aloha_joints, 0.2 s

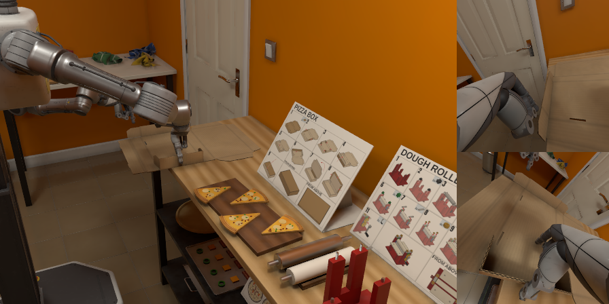R joints 58 47 -89 106 61 -40 3, 555 -102 23, -3 -16 -99, 26 95 -17, 71, tips 9 -6 133, 16 115 133, 6 47 80, -11 43 71. L joints -11 31 -40 129 -27 -68 86, 450 211 76, 34 -24 -91, -86 -48 -19, 0, tips 23 -48 86, 19 -53 135, 7 -47 80, -11 -43 71. Torso joints 892. Base. Camera 83 -1600 810, 38 81 -44, 91 -42 0
[-0.194, 0.547, -0.699, 2.258, -0.472, -1.195, 1.504, 0.00, 0.023, -0.048, 0.086, 0.019, -0.053, 0.135, 0.007, -0.047, 0.080, -0.011, -0.043, 0.071, 1.014, 0.815, -1.546, 1.842, 1.063, -0.692, 0.049, 0.68, 0.009, -0.006, 0.133, 0.016, 0.115, 0.133, 0.006, 0.047, 0.080, -0.011, 0.043, 0.071, 0.892, 0.000, 0.000, 0.000]

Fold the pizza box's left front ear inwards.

[-0.206, 0.616, -0.738, 2.278, -0.525, -1.192, 1.443, 0.00, 0.023, -0.048, 0.087, 0.018, -0.052, 0.135, 0.007, -0.047, 0.080, -0.011, -0.043, 0.071, 1.020, 0.798, -1.560, 1.826, 1.067, -0.718, 0.052, 0.66, 0.009, -0.005, 0.133, 0.018, 0.115, 0.132, 0.007, 0.047, 0.080, -0.011, 0.043, 0.071, 0.892, 0.000, 0.000, 0.000]
